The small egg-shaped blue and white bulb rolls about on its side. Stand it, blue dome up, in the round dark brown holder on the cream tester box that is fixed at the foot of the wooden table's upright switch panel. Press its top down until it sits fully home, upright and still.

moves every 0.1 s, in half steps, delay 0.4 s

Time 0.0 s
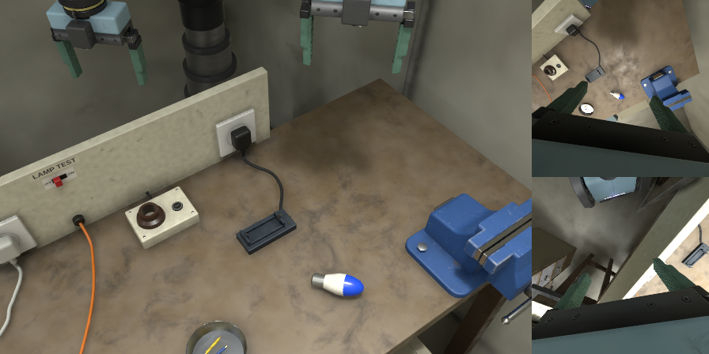C549 R430629420500600501598501480110e365583455 L525605392499600500598501479110e568561452

hold
L502508486498508500500
L504520461498520500500
L502528451496528499500
L501530457494532499500
L503530467494536499500
L503532467494536499500
L503534465494536499500
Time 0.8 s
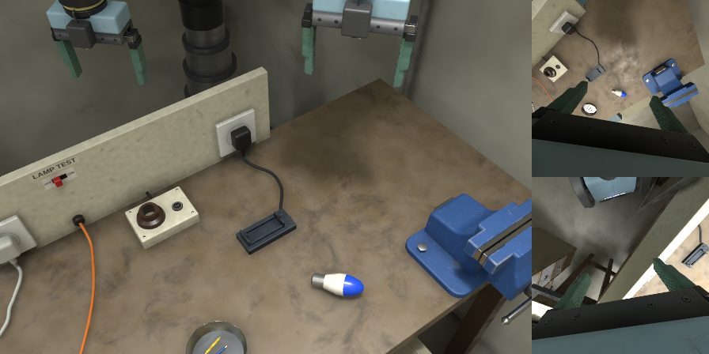C549 R430629420500600501598501480110e365583455 L526609385499600498594500467110e566563449

L503536467494536499460
L503538467494534499460e490510487
L501540467494534499460
L501542467494536499460
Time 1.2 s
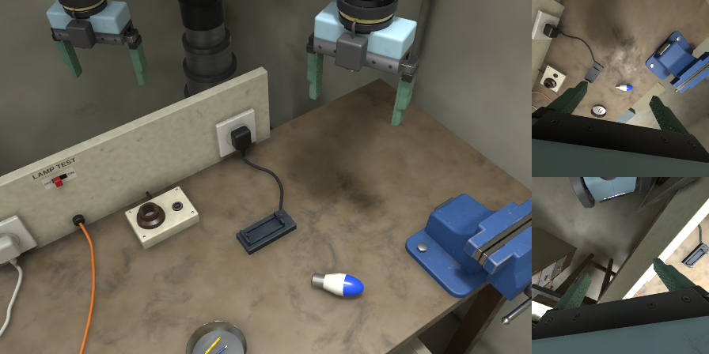C549 R430629420500600501598501480110e365583455 L526616377499600494582497442110e564566446

L501546467494536499468
L501546469494536499500
L501546469494536499500
L501546469494534499500
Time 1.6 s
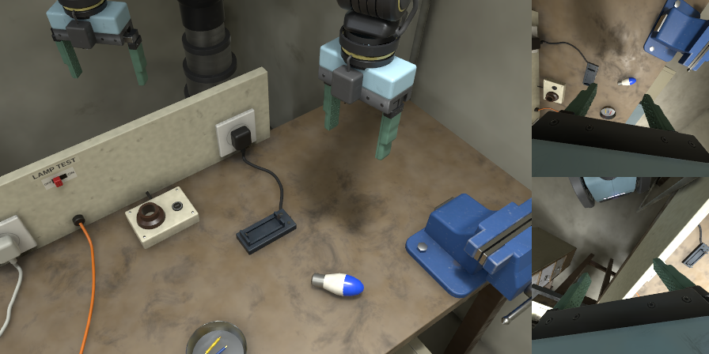C549 R430629420500600501598501480110e365583455 L526625370497599490563494423065e561570443

L502548471494534499500
L500548472494536499500
L500548474494536499500
L500548476494536499500e486522486
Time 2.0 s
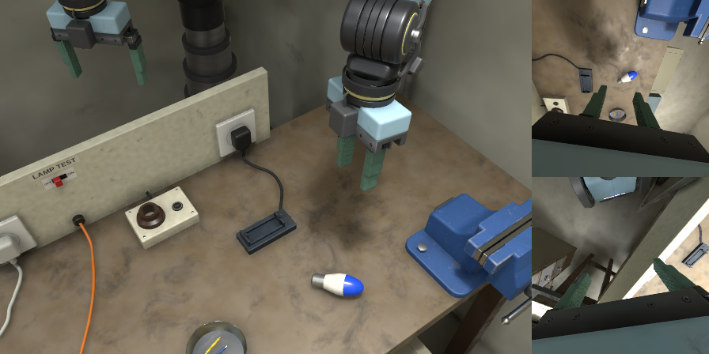C549 R430629420500600501598501480110e365583455 L526635363495599487540490409047e559575439

L498548476494536499500e484522486
L498546476494536499500e484528488
L499548480494534499500e486530490
L499546482494534499500e484526488
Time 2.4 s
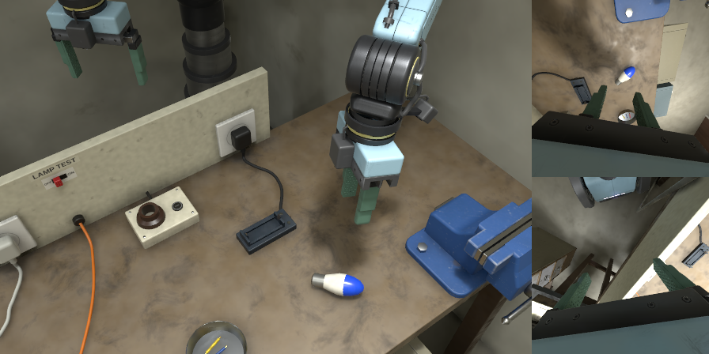C549 R430629420500600501598501480110e365583455 L526646358492598484514485402047e556581436

L499546482494536499500
L498550484496532499500
L496558485496524499500
L496550488496516501500
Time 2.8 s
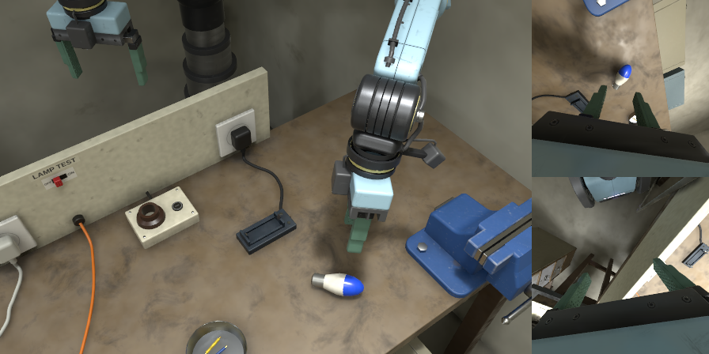C549 R430629420500600501598501480110e365583455 L526657353488598482487481403047e552587433

L499530494498510500500
L499512496
L500504498
hold
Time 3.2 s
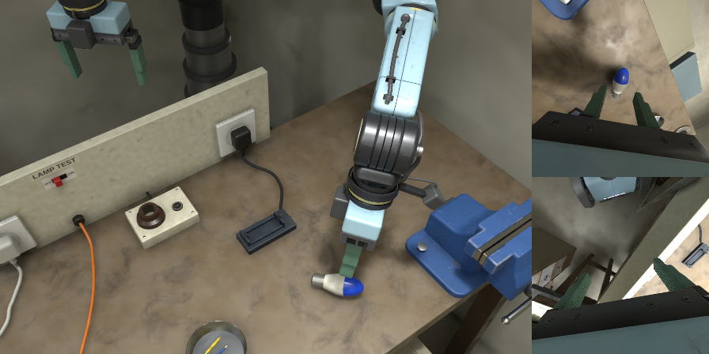C549 R430629420500600501598501480110e365583455 L525668350485597482469478408047e547595431

hold
L495522497
L491544493
L489548494
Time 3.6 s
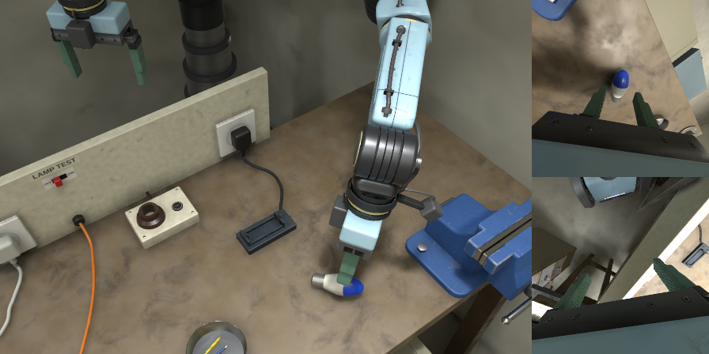C549 R430629420500600501598501480110e365583455 L525670349485597482467478408047e546596431

L493536493
L495524495
L497518496
L500510498
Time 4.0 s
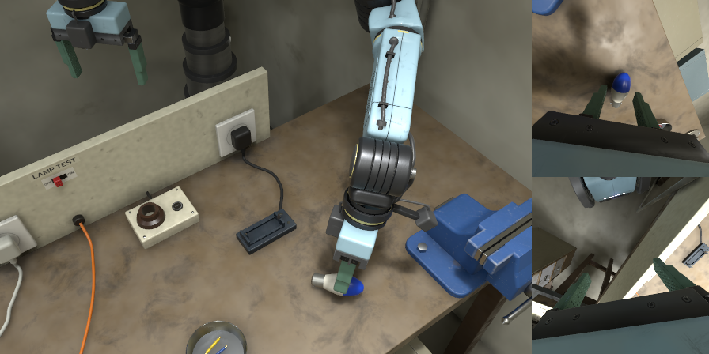C549 R430629420500600501598501480110e365583455 L524677348485597482467478408047e541601429

hold
hold
L500500500500500500486
hold
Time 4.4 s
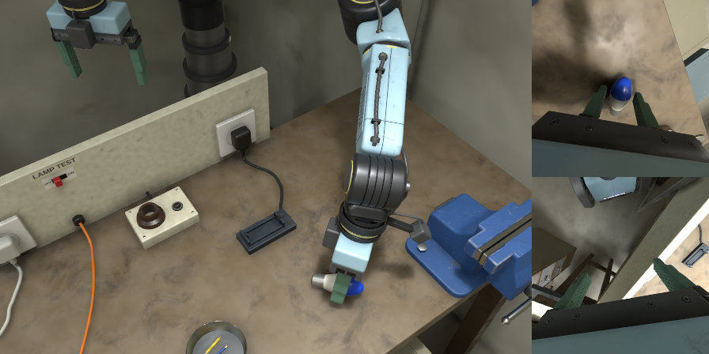C549 R430629420500600501598501480110e365583455 L523681348485597482467478408047e538605429

hold
hold
hold
hold
L494474501498502500500
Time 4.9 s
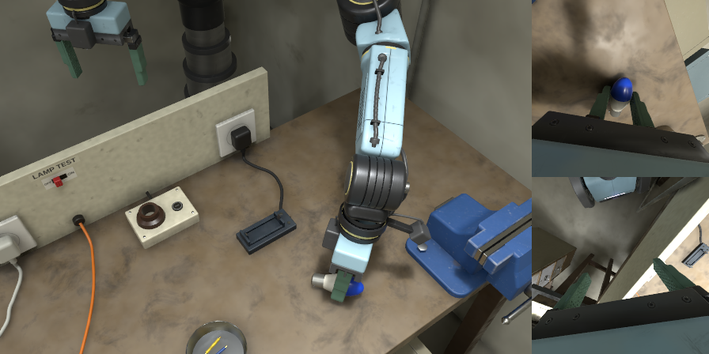C549 R430629420500600501598501480110e365583455 L523681348485597482467478408035e538605429

L486448504496504499500
L467436509488512498500e553442514
L444442517482522499500
L436454518478526499500
L435464514475528498500
L439472512473528498500
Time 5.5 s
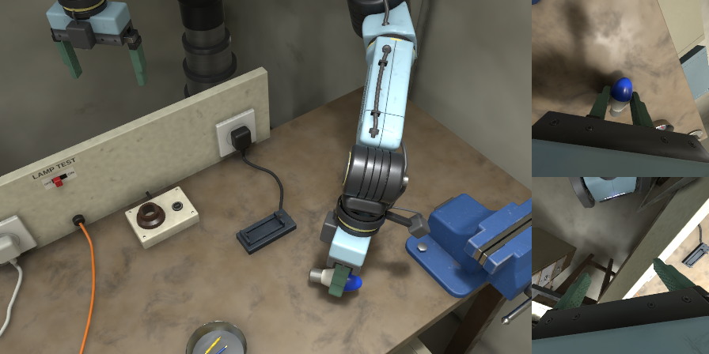C549 R430629420500600501598501480110e365583455 L521674348485597479465475410035e545597430

L441474509473528498500
L444476507475530498500e509484507
L446478504476530500500e507486505
L448480504474528500500
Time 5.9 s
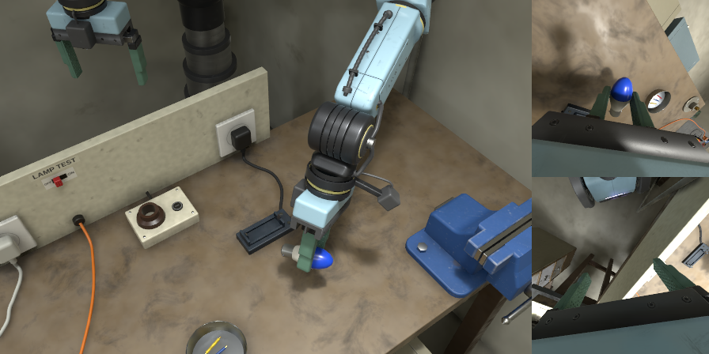C549 R430629420500600501598501480110e365583455 L507664352480592466448461424035e553590434

L450480506473528498500
L452482506475528498500
L452484506475528498500
L455486507474528500500
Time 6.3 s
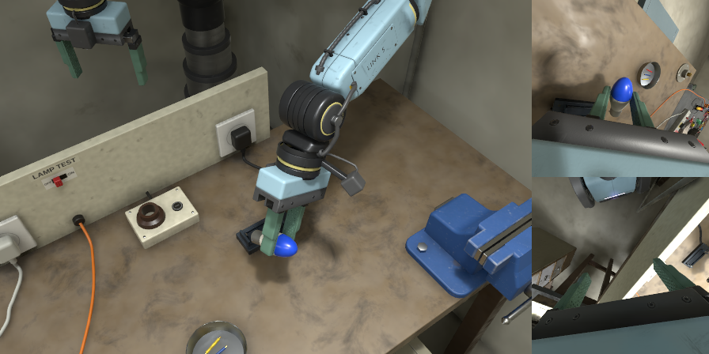C549 R430629420500600501598501480110e365583455 L495659354472584454433448447035e555588435

L455486507474528500500
L455488509475528498500
L453490511475528498500
L455490513473528498500
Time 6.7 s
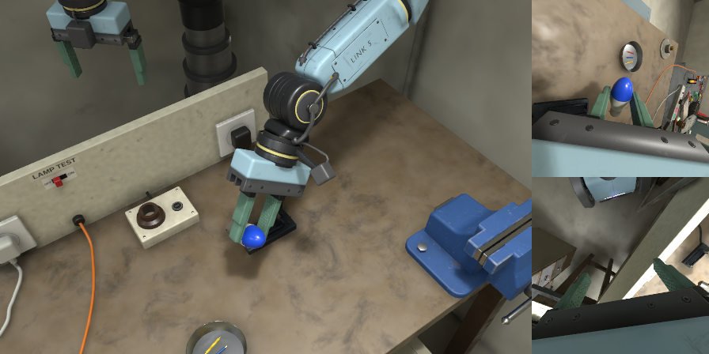C549 R430629420500600501598501480110e365583455 L484655356462574445424441473035e555588435

L458490515473528498500
L456492519476528500500
L456492519476528500500
L457494521473528498500
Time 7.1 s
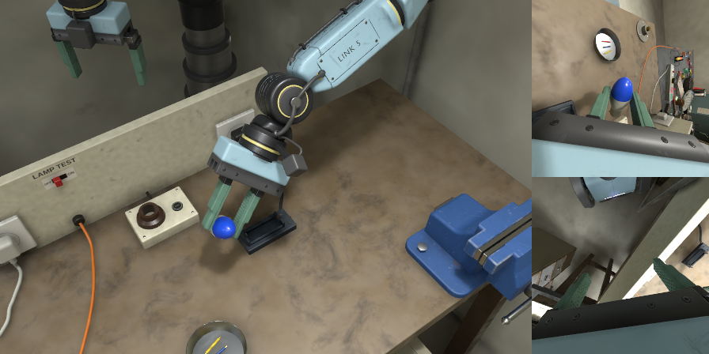C549 R430629420500600501598501480110e365583455 L474653358450564441421439502035e555591435

L459496521473528498500
L459498523475528498500
L459498525475528498500
L461498524474528500500
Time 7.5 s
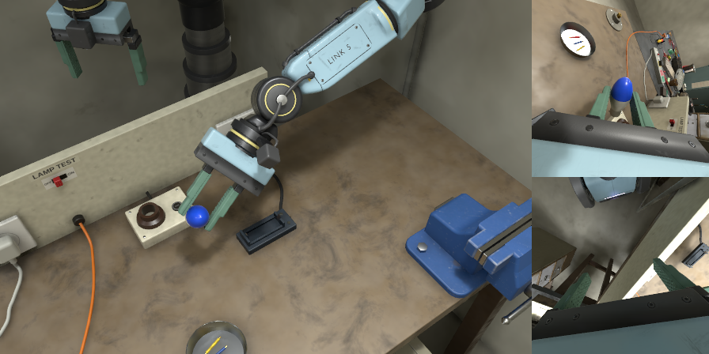C549 R430629420500600501598501480110e365583455 L464651362438552442424443530035e555596436

L463500524474528500500
L465500524475528498500
L467500523475528498500
L470502525473528498500
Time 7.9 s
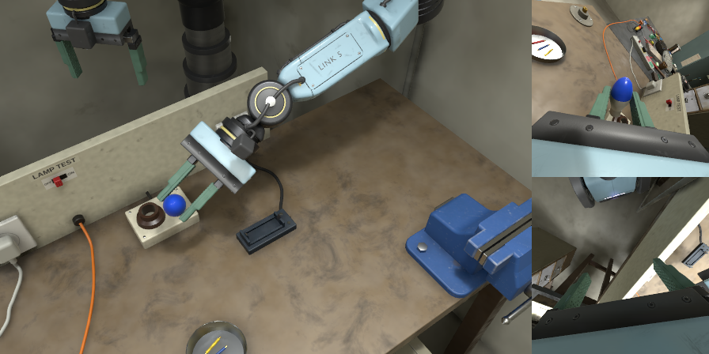C549 R430629420500600501598501480110e365583455 L456650368426542447433452556035e555602436

L472504525473528498500
L475504520475528498500
L477506520475528498500
L479506520475528498500
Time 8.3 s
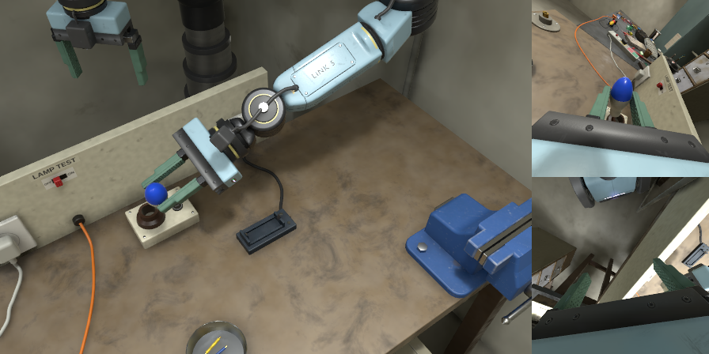C549 R430629420500600501598501480110e365583455 L448650373416533457447466578035e553606436

L483508519475528498500
L486518514477526497500
L490526512480522499500
L493522507488512500500
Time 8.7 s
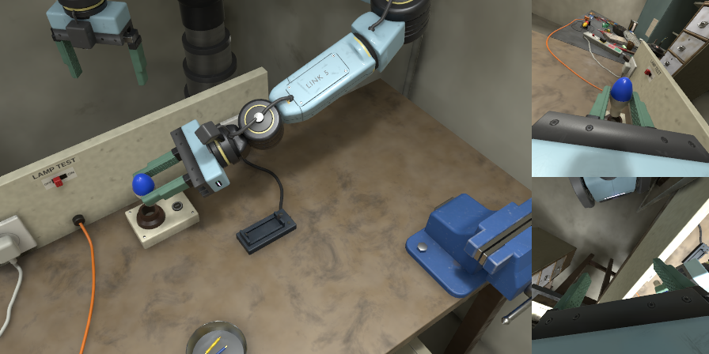C549 R430629420500600501598501480110e365583455 L443651379408527470465483592035e550609435

L496514503
L500508498
hold
L500502500
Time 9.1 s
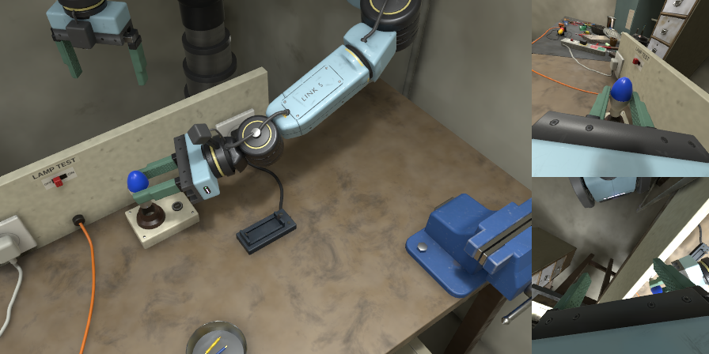C549 R430629420500600501598501480110e365583455 L440655382404523483482499598035e546613434

hold
hold
hold
L501506504
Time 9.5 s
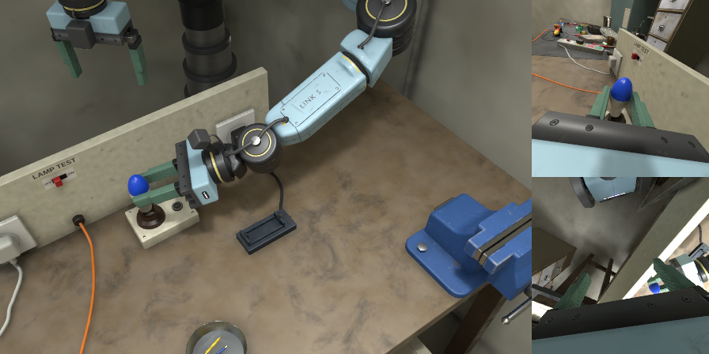C549 R430629420500600501598501480110e365583455 L440657382404523483482500598035e546614434

L502512510502500500500
L501514508
L500510502
L500508500
L500506500
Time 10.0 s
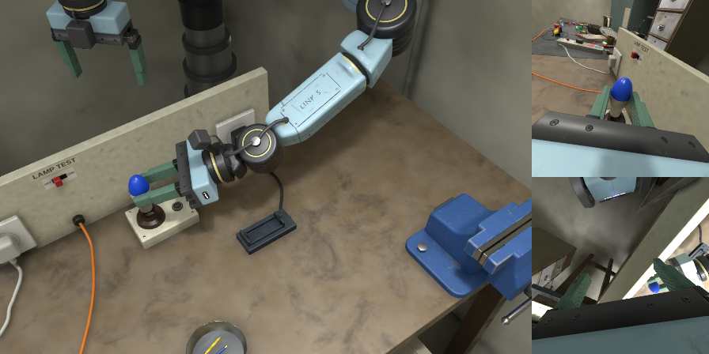C549 R430629420500600501598501480110e365583455 L440658383404523483482499598035e546615435

L500506500
L500506500
L500504500
hold
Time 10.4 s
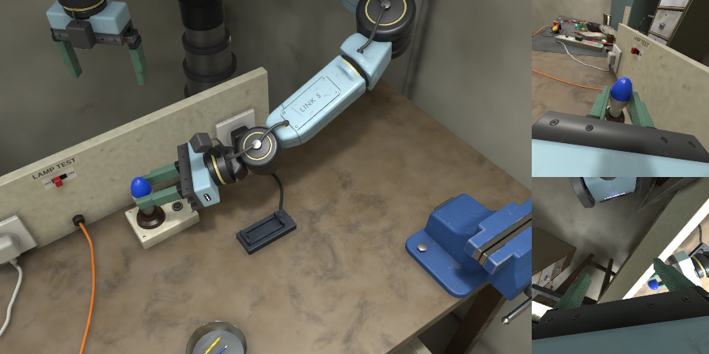C549 R430629420500600501598501480110e365583455 L440660383404524483482499598035e546616435

hold
L500508500500500500497
L500516500
L500518500
L500514500
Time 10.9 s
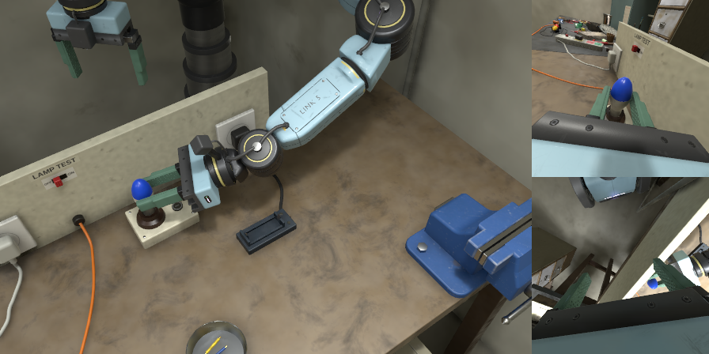C549 R430629420500600501598501480110e365583455 L440661383404523483482499598035e546616435

L500510500
L500506500500500500515
hold
hold
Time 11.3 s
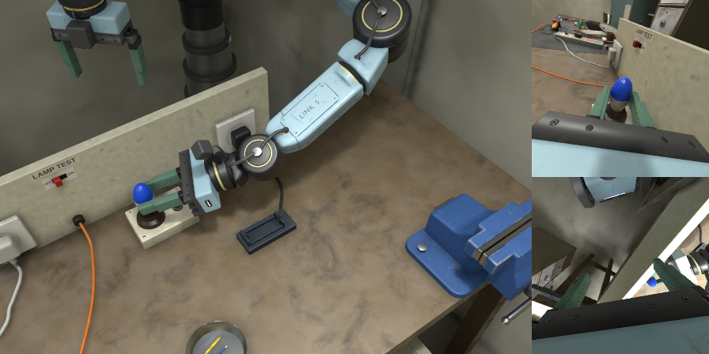C549 R430629420500600501598501480110e365583455 L440664383404523483482499598035e545619436

hold
L500496500500500498500
L504474501501500494500
L509450503502500488500
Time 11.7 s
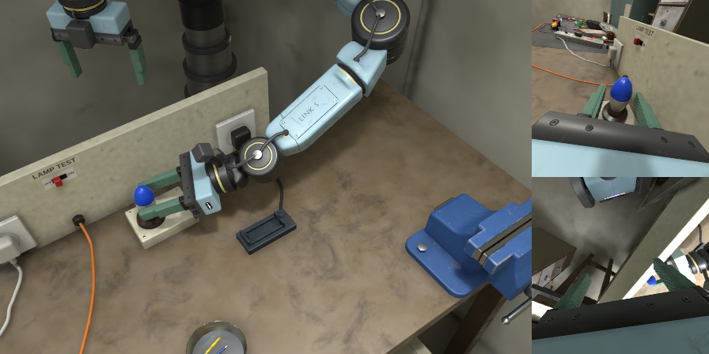C549 R430629420500600501598501480110e365583455 L440665383404523483482499598050e544619436

L508446501504500477500
L504460501507500467500
L502470500508500462500
L502476502508500462460
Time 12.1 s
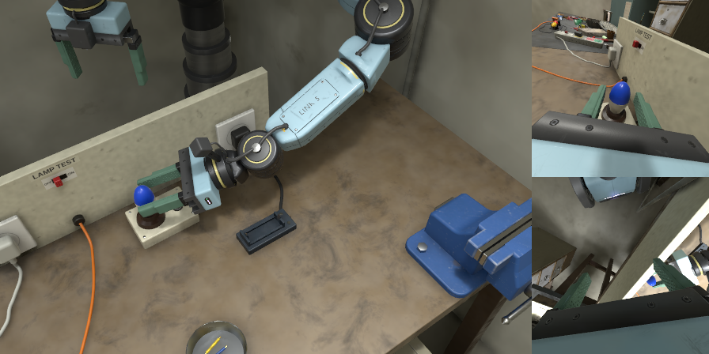C549 R430629420500600501598501480110e365583455 L441660383406528483482499598050e547612434

L502480500506500463460
L502484500506500463460e418378495
L500488500508500462500e405390503
L500490498508500462500e414420507
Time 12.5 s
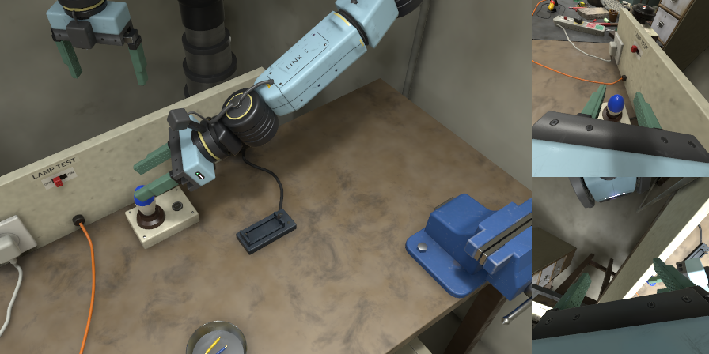C549 R430629420499600501598501480110e365583455 L442653384416553486482499598040e541585428

L498494500508500462500e431448509
L498496502508500462500e438466508
L498500500506498463500e440478505
L496502501506498463500e438486506
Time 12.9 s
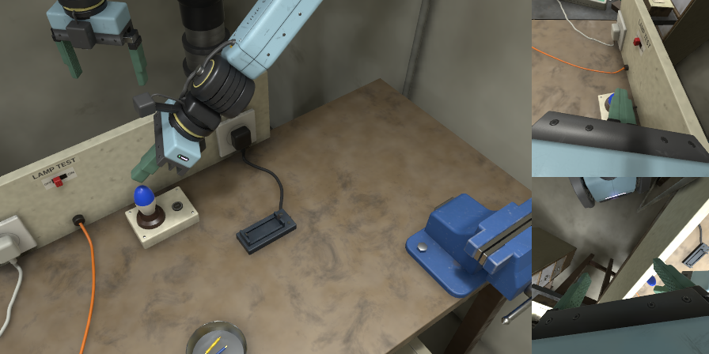C549 R430629420500600501598501480110e365583455 L442650384435575489482499598000e523563429

L496502501508500462500e440496505
L496504501508500462500e439508501
L496506501508500462500e443518501
L498508500509500464500e445528499
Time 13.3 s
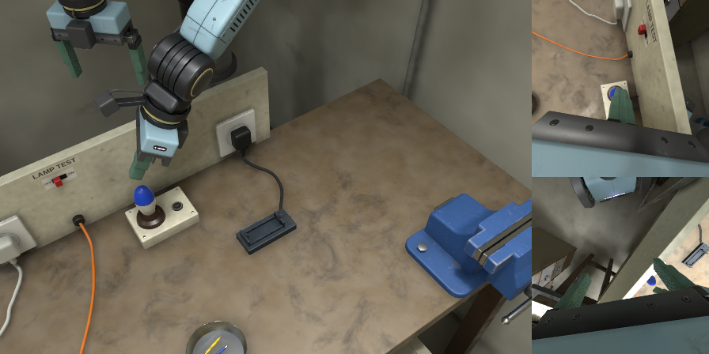C549 R430629420499600501598501480110e365583455 L442650384460591493482500598000e510558430

L498512500507498468500e451534498
L498514502504500473500e461536496
L498516502501500484500e479528495
L500518500e495520495
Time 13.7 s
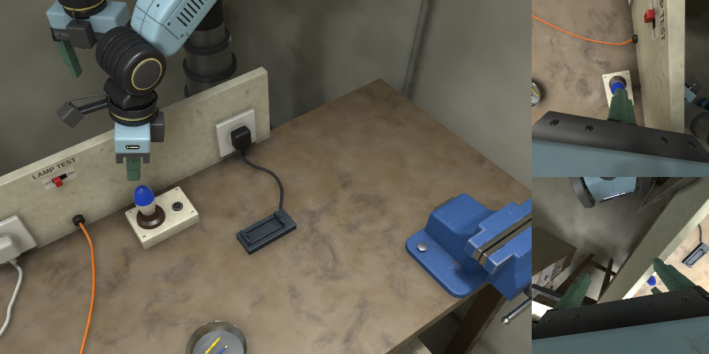C549 R430629420500600501598501480110e365583455 L442651383487599498482499598000e497561431

L500518500e503516493
L500516500e505516493
L500510500e503512493
L500508500e507512495
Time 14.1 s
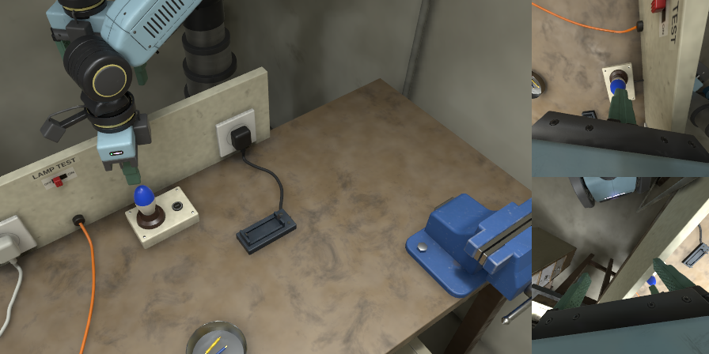C549 R430629420500600501598501480110e365583455 L442654384500600500481500598000e492568430

L500508500
L500510500
hold
hold
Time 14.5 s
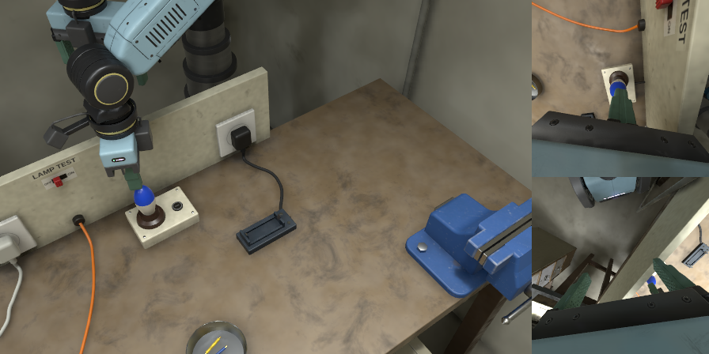C549 R430629420500600501598501480110e365583455 L442656384500600500481500598000e493570429

L502492500502500500500e512506496
L504472499502500500540e519500495
L507446491500500502540e524490496
L510432486500500500540e526492498
L515432477500500500540e520496497
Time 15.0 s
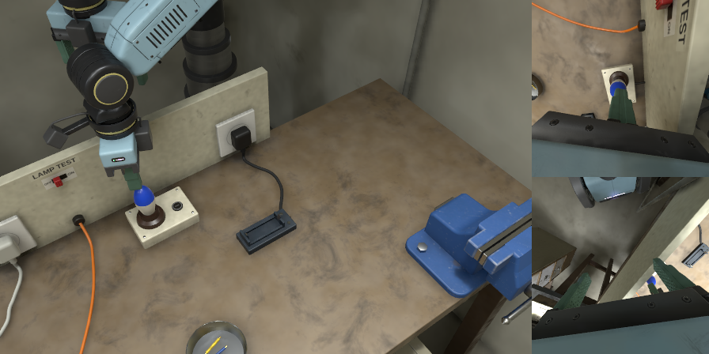C549 R430629420500600501598501480110e365583455 L442656384500600500481500598000e494571428

L516446475500500500540
L512470484500500500537
L503490495
hold
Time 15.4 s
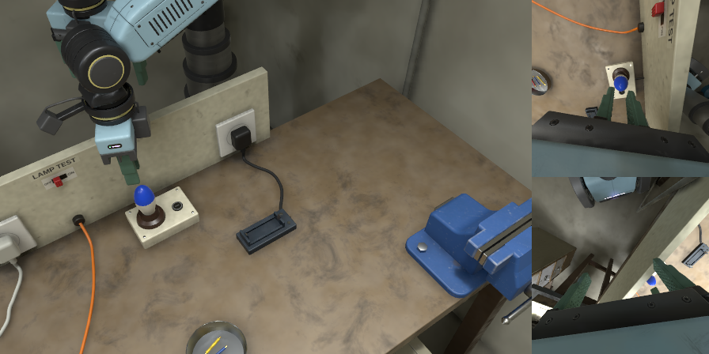C549 R430629420500600501598501480110e365583455 L443644381500600500481500598036e499570427

hold
hold
hold
hold
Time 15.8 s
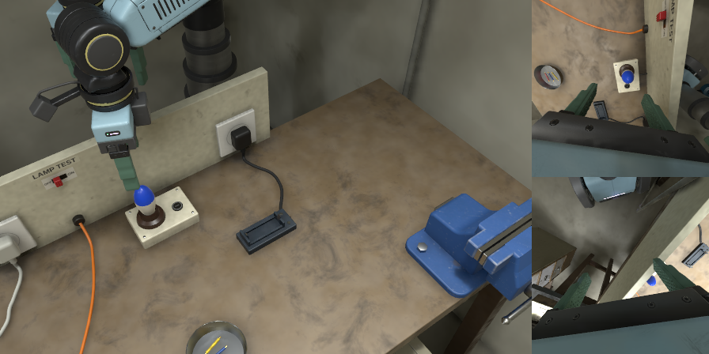C549 R430629420500600501598501480110e365583455 L445639378500600500481500598080e500569428

hold
hold
hold
hold
